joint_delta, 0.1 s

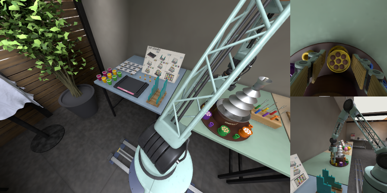R joints 109 32 122 0 25 102, -178 -592 823, 0 0 -100, -53 -85 0, 65. Torso joints 14. Base. Camera 21 141 1443, 35 -59 -73, -86 -51 0

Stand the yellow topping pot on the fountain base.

R500500500500500500504
